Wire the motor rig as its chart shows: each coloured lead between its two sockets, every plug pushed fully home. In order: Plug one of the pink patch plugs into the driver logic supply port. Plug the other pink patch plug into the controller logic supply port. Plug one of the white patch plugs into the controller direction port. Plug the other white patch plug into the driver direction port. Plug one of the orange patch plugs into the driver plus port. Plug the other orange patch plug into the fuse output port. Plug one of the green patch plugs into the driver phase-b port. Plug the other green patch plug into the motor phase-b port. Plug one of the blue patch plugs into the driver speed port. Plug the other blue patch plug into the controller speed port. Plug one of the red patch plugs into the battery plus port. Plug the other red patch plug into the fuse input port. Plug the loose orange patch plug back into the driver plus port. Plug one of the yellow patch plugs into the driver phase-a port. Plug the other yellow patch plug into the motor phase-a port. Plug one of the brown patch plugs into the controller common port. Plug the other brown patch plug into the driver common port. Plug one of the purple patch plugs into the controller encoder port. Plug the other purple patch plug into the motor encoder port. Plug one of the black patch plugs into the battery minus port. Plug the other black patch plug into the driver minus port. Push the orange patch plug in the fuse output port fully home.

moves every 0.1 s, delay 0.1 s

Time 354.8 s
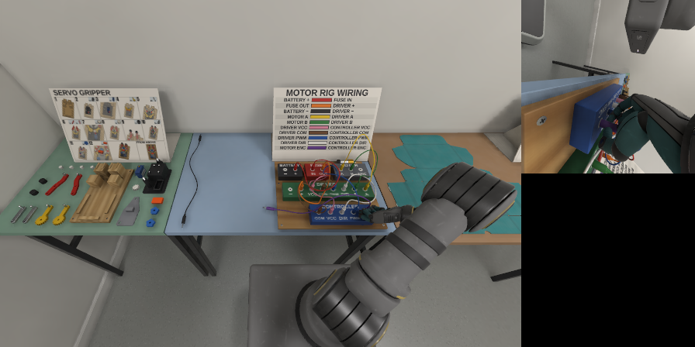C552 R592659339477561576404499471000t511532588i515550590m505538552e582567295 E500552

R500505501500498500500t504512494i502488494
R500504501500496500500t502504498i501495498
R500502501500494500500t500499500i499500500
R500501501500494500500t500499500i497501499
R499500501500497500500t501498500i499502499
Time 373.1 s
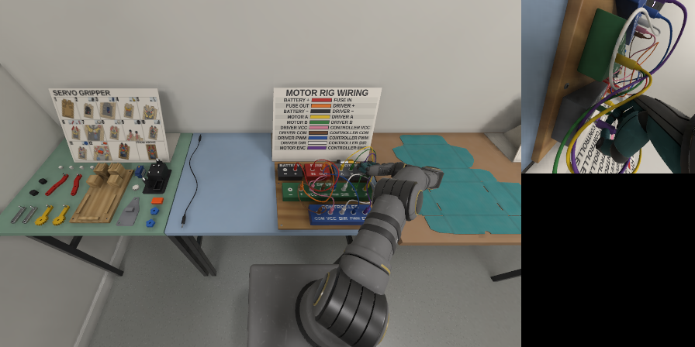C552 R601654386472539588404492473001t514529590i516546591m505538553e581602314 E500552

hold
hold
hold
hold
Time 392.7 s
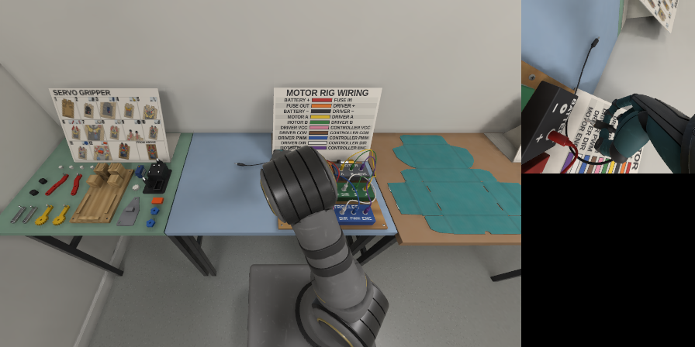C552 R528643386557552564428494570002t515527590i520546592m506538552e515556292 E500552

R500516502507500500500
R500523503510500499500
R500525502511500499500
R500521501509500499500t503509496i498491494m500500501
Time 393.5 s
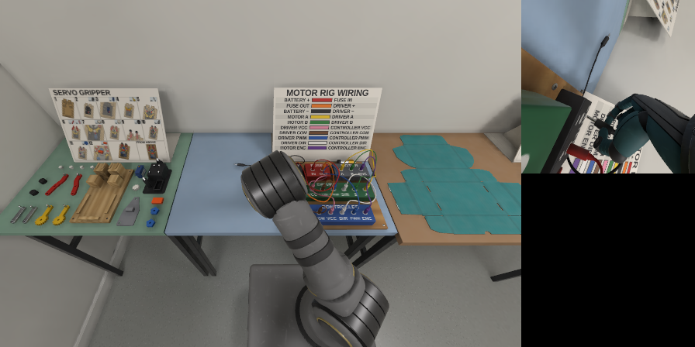C552 R528652387558542570428485568002t517527590i516546591m506538553e507566299 E500552

hold
hold
Rt500509497i500491494
hold
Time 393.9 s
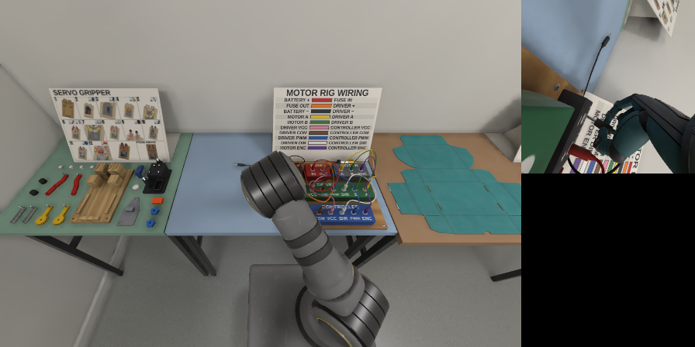C552 R528652387558542570428485568002t517527590i518546592m506538553e507566300 E500552

hold
hold
R501500500499500500500
R501500498496500496500
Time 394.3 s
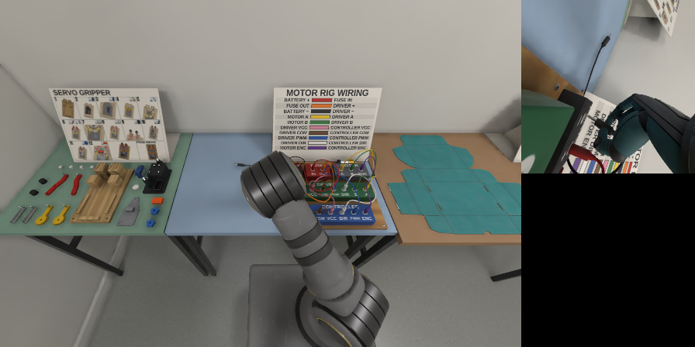C552 R528652387558542570428485568002t517527590i516546592m506538553e507566300 E500552

R501500497493500491500
R500499497491500487500
R499500497490500486500
R499501498493500490500
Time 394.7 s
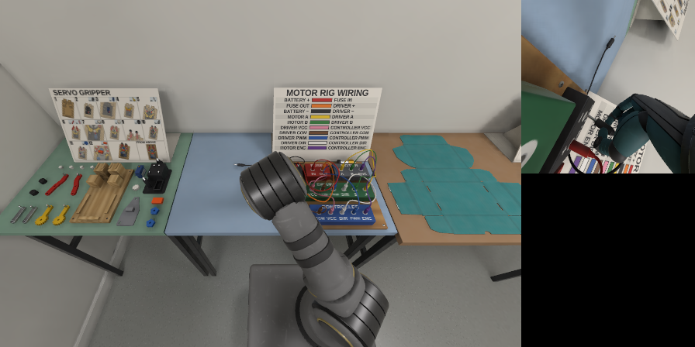C552 R528652386562541567428497569002t517527590i516546592m506538553e506565297 E500552

R499504499496500494500
R500505500
R500506501
hold
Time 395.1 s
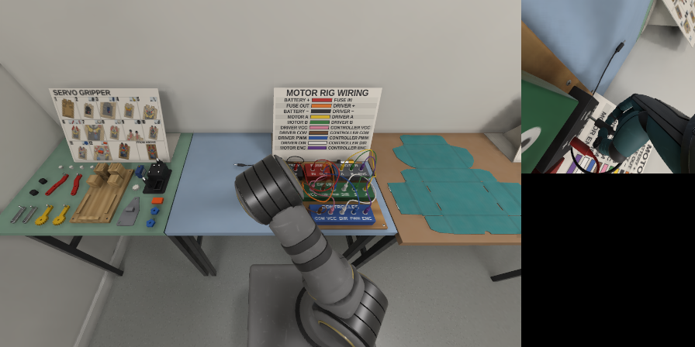C552 R528653386565540565428505569002t517527590i516546592m506538553e505566297 E500552

R501503500
hold
hold
Rt501510496
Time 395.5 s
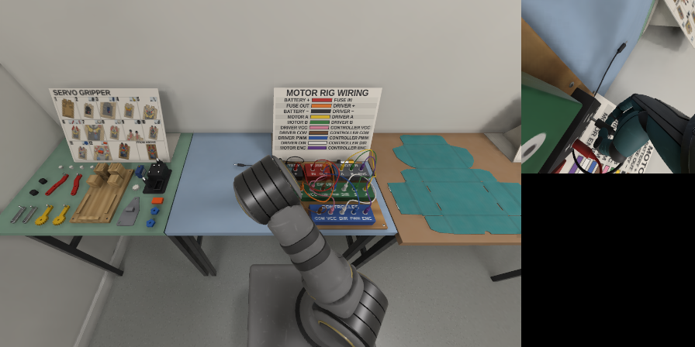C552 R528654386565540565428505569002t517527590i516546592m506538553e505566297 E500552

Rt501512494i503489493
R501501501499500501500t501515492i503487491
R501503501495501506500t501516492i503485490
R501505501491501512500t501518490i504484488
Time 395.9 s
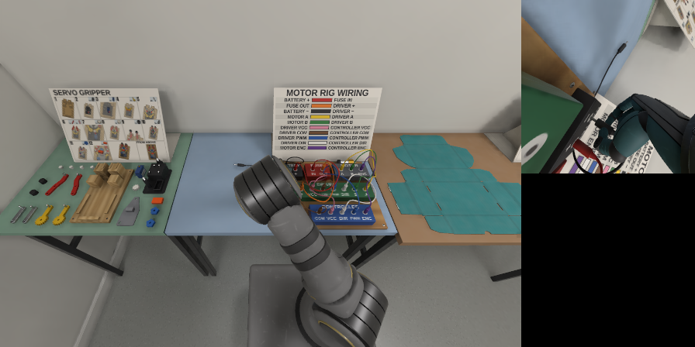C552 R528654386565540565428505569002t517528590i516546592m506538553e505566297 E500552

R502508501487502516500i504483487
R502510501486502517500t502518490
R501512500489502513500t502514493i503486491
R501514499
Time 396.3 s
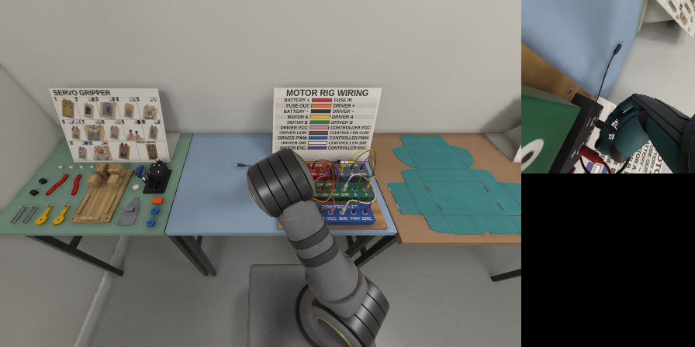C552 R528657386558557558429502570001t515528590i516546592m506538553e513562299 E500552

R501513499497500504500t504516492i504484489
Rt503518490i504483487
Rt503518490
hold
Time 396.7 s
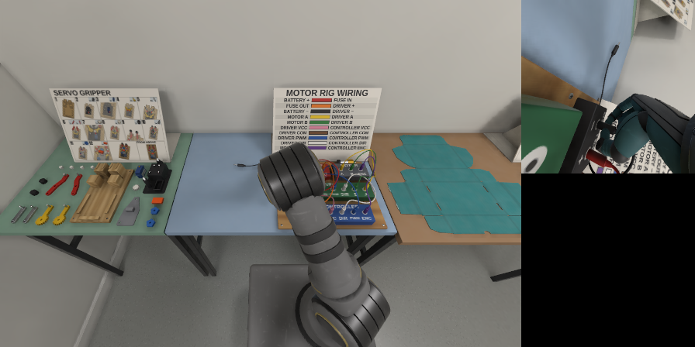C552 R526661385556562555429501571001t514528590i516546592m506538553e512565299 E500552

hold
hold
hold
hold
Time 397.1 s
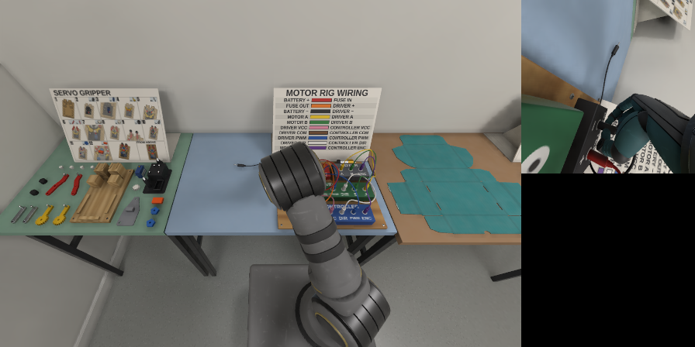C552 R526661385555562555429501571001t513528589i515547592m506538553e512565300 E500552

R500505500499498499500t502509496i502490494
R500504500499496499500t501500500i500499500
R501502500499494499500t500499500i500501500
R501499500499494499500t500498500i499502500
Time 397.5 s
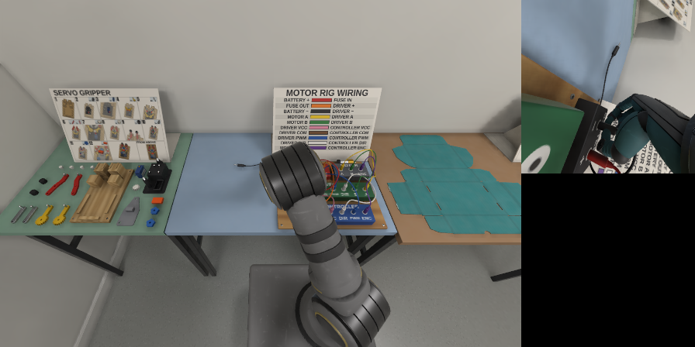C552 R527659386554563556427501568003t512527589i516547592m506538553e515562301 E500552

R501497501500497500500t500498500
R501498501500501500500t500497500i500502499
R501498501500504500500t500491502i499511499m500499503
R500498500500506500500t500489501i498513499m500498506
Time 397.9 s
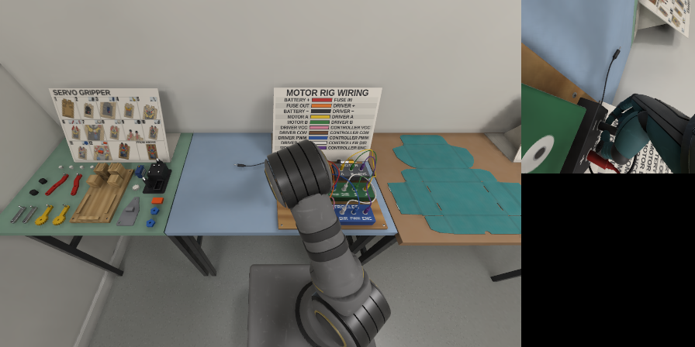C552 R528659386553563557425502566007t512525589i515550592m506538553e516561300 E500552

R497494497t501492502i499510500m500498506
R493488493t501498500m500499506
R490474489i500501500m499500504
R487461488500501502500t501502499
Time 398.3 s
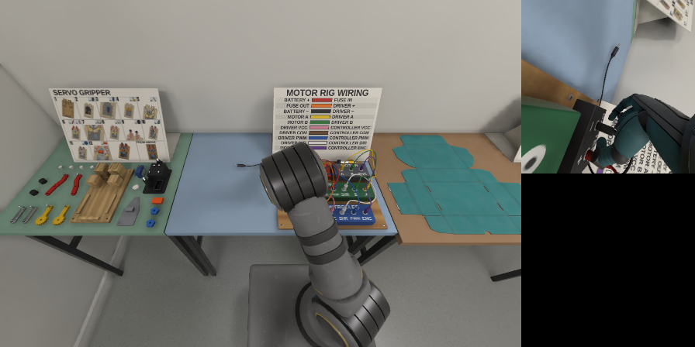C552 R527657385555563555428502570020t513516591i514561592m506536559e514561299 E500552

R483449491496505511500m500501502
R480443498492510521500
R473448507488514530500
R466458514486516534500
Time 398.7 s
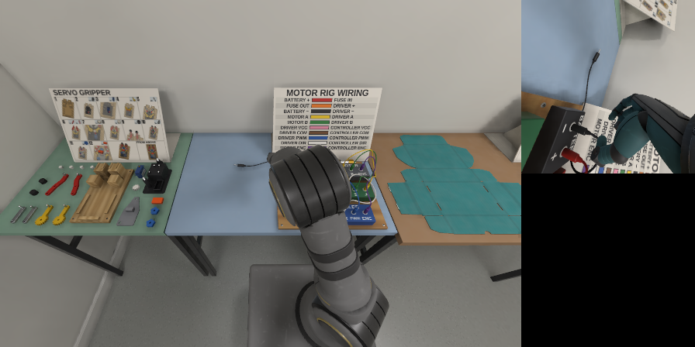C552 R522644382552569551431498573019t514518590i514561591m505537562e519552288 E500552

R461472519485517536500
R459482522485517537500
R459494523486517537500
R461503523486517537500
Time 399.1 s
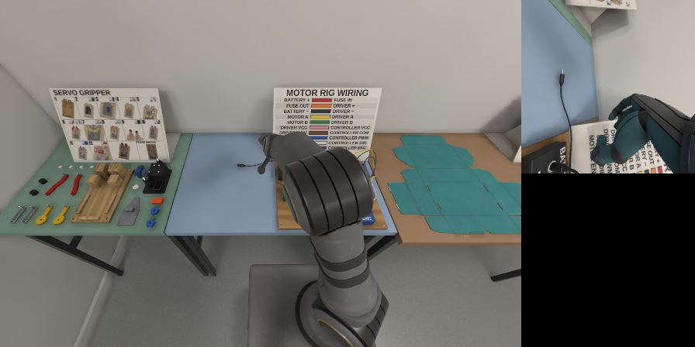C552 R510634386530590531448488585019t514518590i514561591m506537562e521550286 E500552

R463513522486516537500
R465521521486516537500
R468530519486517537500
R471536518486517537500e525527543
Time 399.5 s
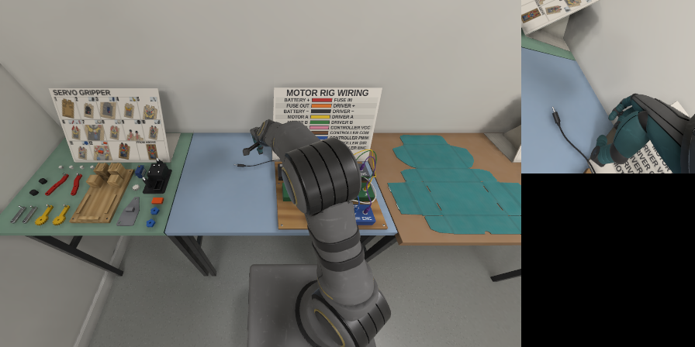C552 R496638393492599512473486595019t514518590i514561591m506537562e524556299 E500552

R476543514487516536500e536531545
R481548511488515534500e552538547
R486547507489513528500e545538541
R491543505492510521500e523533530
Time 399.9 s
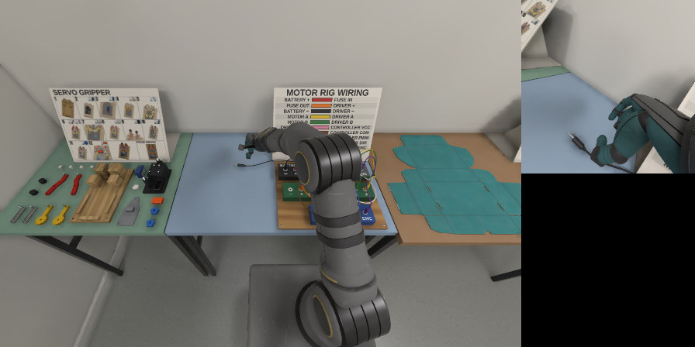C552 R486651397457590503493494600019t514518590i514561591m506537562e535567313 E500552

R494539503494507514500
R496536502497505509500
R497530502
R499521501
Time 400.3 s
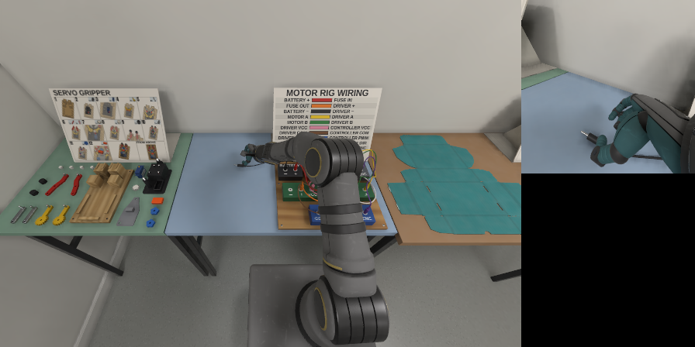C552 R483662398444583500501500600019t514518590i514561591m506537562e536573317 E500552

hold
R500505500
hold
hold
